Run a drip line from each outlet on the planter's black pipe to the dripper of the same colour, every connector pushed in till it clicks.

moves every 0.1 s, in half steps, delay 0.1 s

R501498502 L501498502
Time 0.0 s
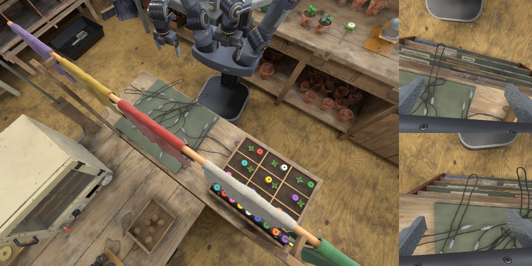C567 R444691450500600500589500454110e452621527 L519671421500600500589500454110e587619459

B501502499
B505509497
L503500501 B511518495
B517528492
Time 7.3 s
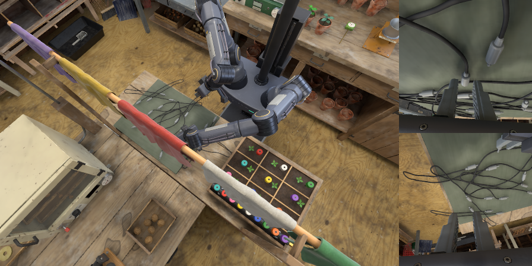C567 R484691381455586523434485426020e499621443 L459744355464577553417500444019e554673332

L501510502
L501510504
L501508504
L503508501
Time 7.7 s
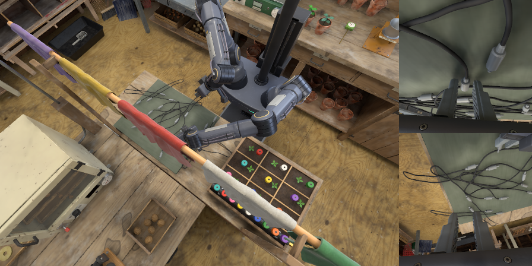C567 R484691381455586523434485426020e499621443 L459746356464577553417500444019e554674331

L503510501
L503498501
hold
hold
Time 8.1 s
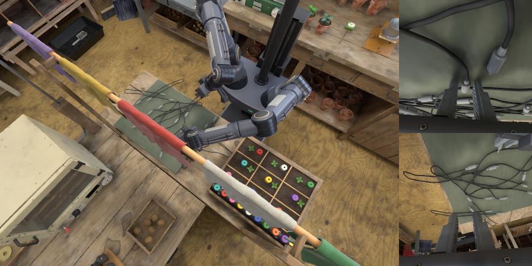C567 R484691381455586523434485426020e499621442 L459746356464577553417500444019e554674331

hold
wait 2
L499498503
L496498506503500501481
hold
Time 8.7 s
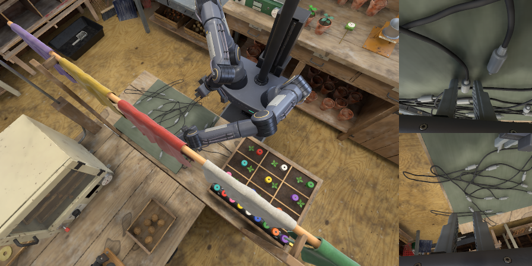C567 R484691381454586523434485426020e499621443 L459746356464577553417500444019e553674332

hold
hold
hold
hold
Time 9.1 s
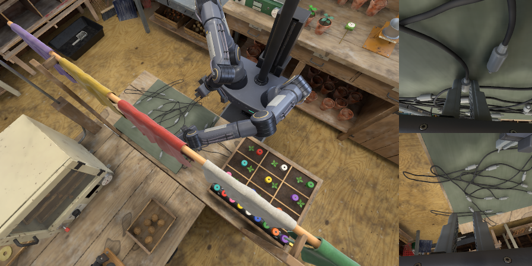C567 R484691381454586523434485426020e499621443 L459746356464576554417500444011e553675332

hold
hold
hold
L508492504
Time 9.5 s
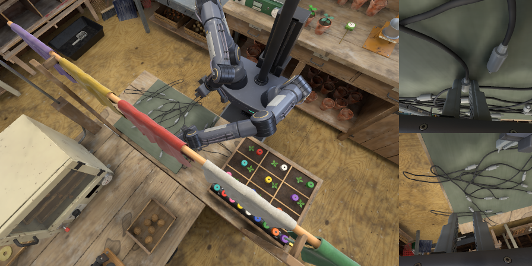C567 R484691381454586523434485426020e499621443 L459746356464576554417500444011e553675332

L518482509
L543466513497498497500
L570456511495498493500
L598454501492498490500
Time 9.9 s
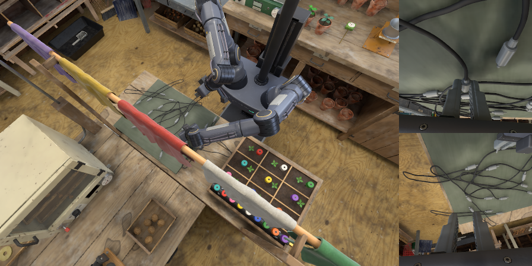C567 R484691381455586523434485426020e499621443 L462743358464577553417500444011e557670331

L620458492492498488500
L628466484491496486500
R502500499 L630472477490496484500
R498504494502502499500 L630476473490496484500
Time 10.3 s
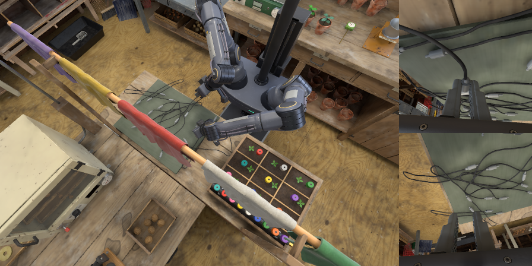C567 R484691381455586523434485426020e499621442 L485734356469582547419503441011e574652330

R495514485504504499500 L632478472491498486500
R489530462507506495500 L628480472491498486500
R480546437511508494500 L626478472492498488500
R469558413513512493500 L617478476495498491500
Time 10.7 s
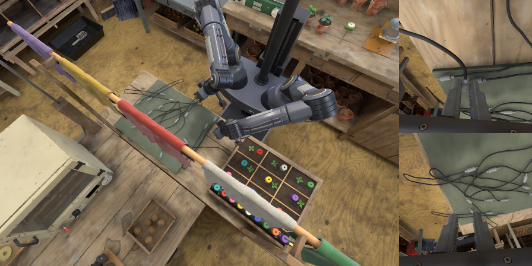C567 R483694377457586527432488428020e497622436 L512729350475588540421506439011e594639334

R467564399511514494500 L600480482498500494500
R465566396507516495500 L564486490499500496500
R462572393504516499500 L537490497
R462576399502516499500e492596386 L515494501
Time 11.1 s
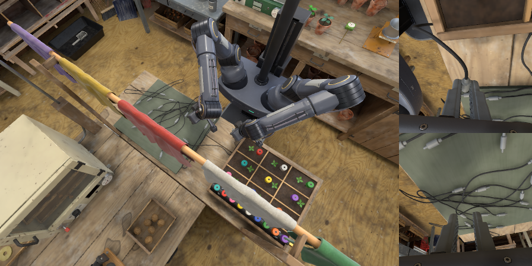C567 R476707357464585538425497434020e494634409 L532726346479590537422507438011e610632340

R464580409500518500500e493606396
R468584428501516502500e497604414
R476580449503512501500
R485558476503508501500
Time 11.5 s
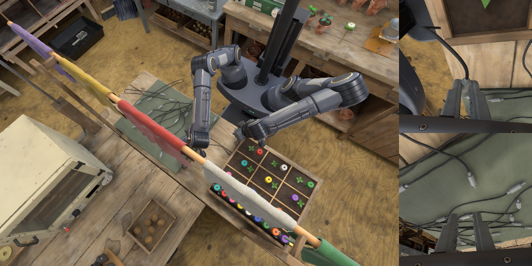C567 R468725337470584544417499444020e493655388 L534725345479590537422508438011e611632342

R491532493500504500500
R496512501
hold
R501500502500500500500
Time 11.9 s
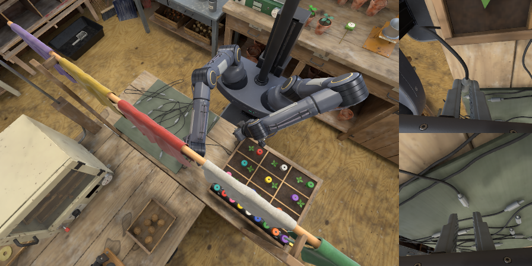C567 R466733334471584546415500448020e492663382 L534725346479590537422508438011e611632342

hold
hold
hold
hold
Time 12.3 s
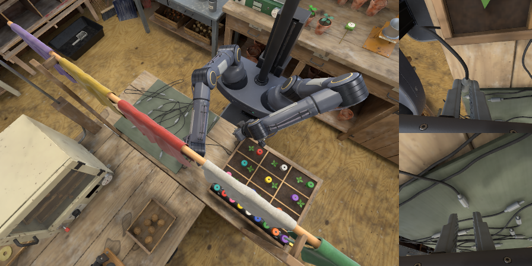C567 R466733334472584547415500448020e492664382 L534725346479590537422508438011e611632342

hold
R499498504 L499500503
hold
hold
R501498502
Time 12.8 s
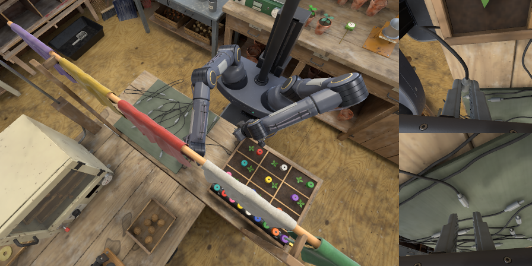C567 R466733334471584546415500448020e492663382 L534725346479590537422508438011e611632341

hold
R498506507499492498500
R494518519497478497500
R490528527494466496500
R490532527492460494500
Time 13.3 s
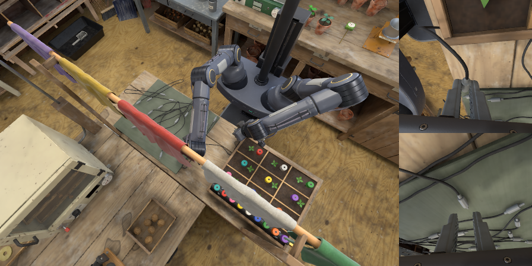C567 R465736336468585542420500439020e490659386 L534725346479590537422508438011e611632341

R494534519494468494500
R499532509497484497500
R499524503
hold
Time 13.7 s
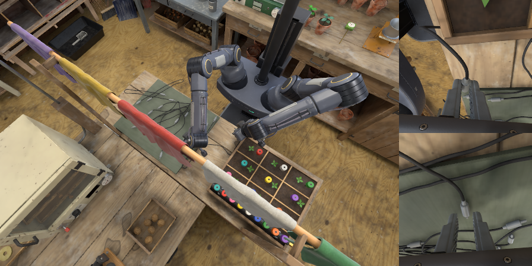C567 R464742339464587533433500426020e488656390 L534725346479590537422508438011e611632341

hold
R501498502
hold
R501502502
R501506504
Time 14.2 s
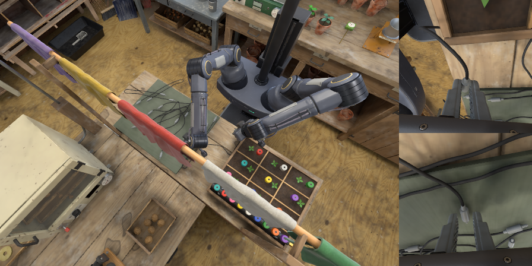C567 R464744339464587533433500426020e488656389 L534725346479590537422508438011e611632341

R499508504
R499508503
R499508503
R499508503
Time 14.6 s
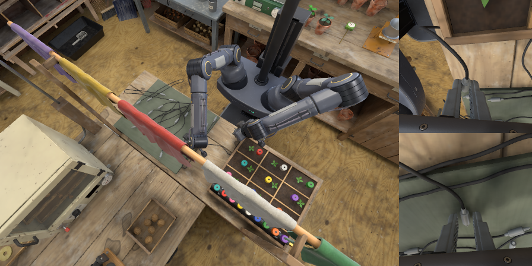C567 R464745339464587533433500426020e488657389 L534725346479590537422508438011e611632341

R499506504498500501500
R501498502500500500500
hold
hold
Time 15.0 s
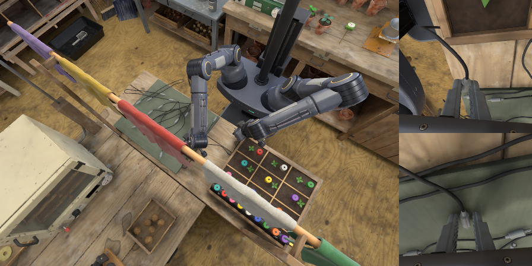C567 R463746339464587533433500426020e488657389 L534725346479590537422508438011e611632341

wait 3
R501498502498500501500
R501498502498500501480
hold
hold
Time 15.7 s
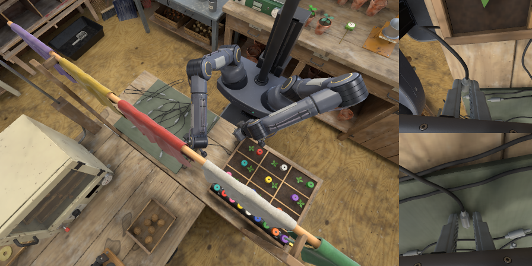C567 R464746339463587533433500426020e488657389 L534725346479590537422508438011e611632341

hold
hold
hold
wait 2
R502490506 L503490503496500501500
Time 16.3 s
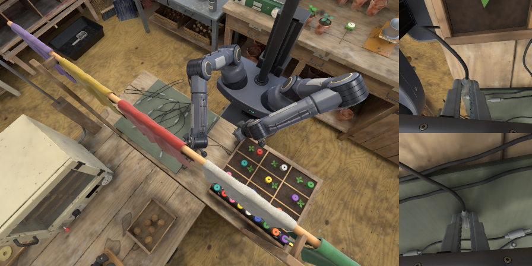C567 R464746339463587533433500426011e488657389 L534725346479590537422508438011e611632341

R506476511498498501500 L506476506492502503500
R509444520494496502500 L513446508482504509500
R509414526492494501500 L519420506469506513500
R511388532482498491500 L526400495450514515500
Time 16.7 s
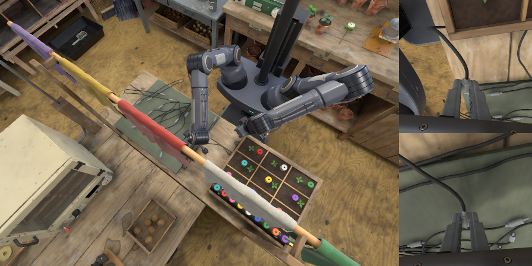C567 R465736343462588528435496424011e489648396 L536715346474593526421495439011e619626353

R509380533470506476500 L529398479435524514500
R504382528457512458500e461438630 L526406465429534510500
R501392521448516442500 L521420457427542504500
R496402514441520436500 L518432449430548499500
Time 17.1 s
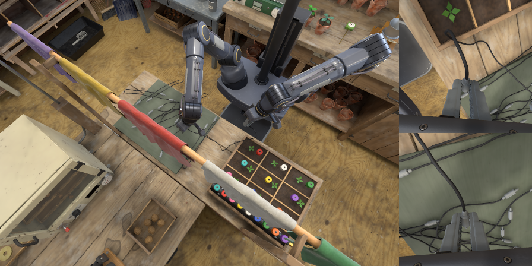C567 R467714348482598508430493429011e485636414 L541697341468594491413467464011e629621370

R494408508438522437500 L520438444430550495500
R491416505433524443500 L521448440433550490500
R485416505430526446500 L520452436431552484500
R479422505431532454500 L520460431434550481500
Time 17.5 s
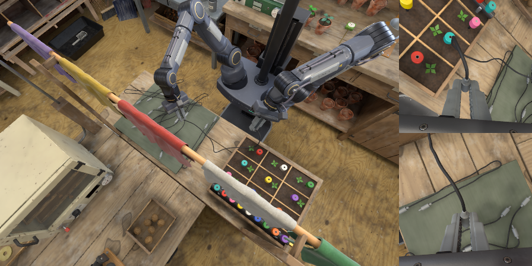C567 R465696350521590462417496444011e480630441 L545685329462583459408466516011e637621383

R472426506433536460500 L522464424435550478500
R470438511444536469500 L527474420445542481500
R470450513458532477500 L528486424457532487500
R479468514474522486500 L525496445476518493500
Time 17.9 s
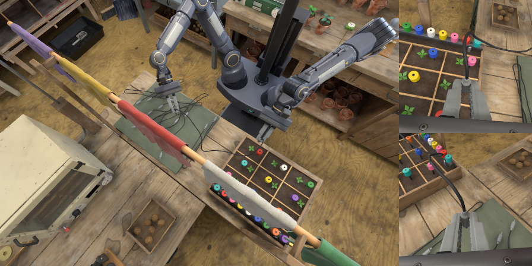C567 R458681352524555420405499470011e486627461 L550679310454565439418496558011e640622389

R486482514487514494500 L518502468490506495500
R495492510495506498500
R499496504497502499500
hold
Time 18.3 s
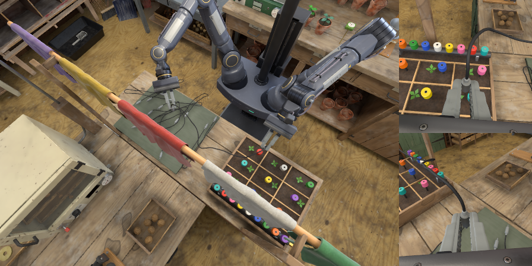C567 R456678353521549415403500476011e489626463 L552679306454563438420500560011e640622388

L503500501
hold
hold
hold
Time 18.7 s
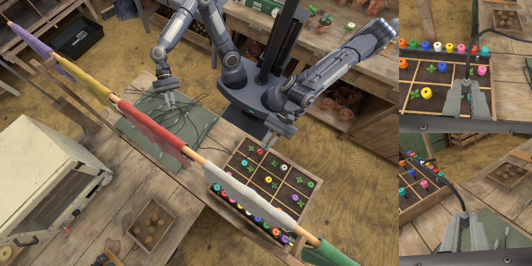C567 R456678353521549415403501476011e489626463 L552679306454563438420500560011e639622388

R504498501
L503498501
hold
hold
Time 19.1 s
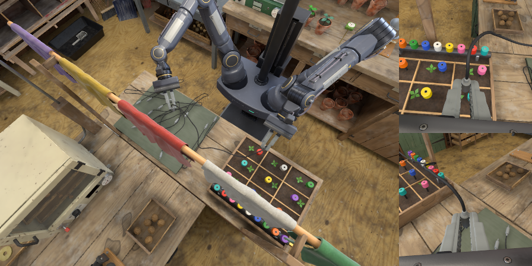C567 R456678353521549415403501476011e489626463 L552679306454563438420500560011e639622388

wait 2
B499503500
B498511500
B497517500
B497514500
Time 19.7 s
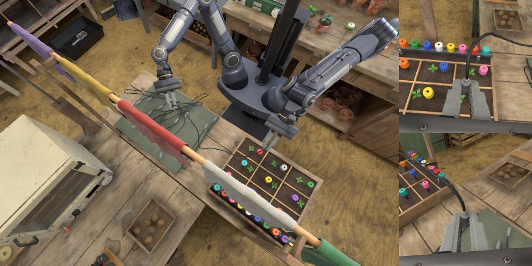C567 R460678352521549415403501476011e492626461 L555679305454563438420500560011e643622387

L504500501
hold
hold
hold
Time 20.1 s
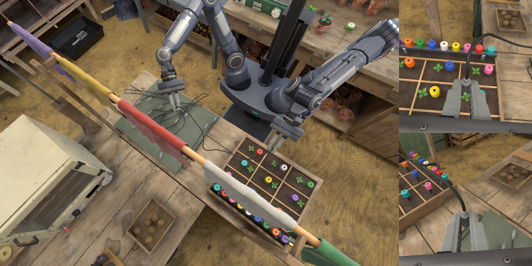C567 R461678351521549415403501476011e494626460 L557679304454563438420500560011e645622386

hold
hold
hold
hold
R511504496499498498500 L495502498502500499500
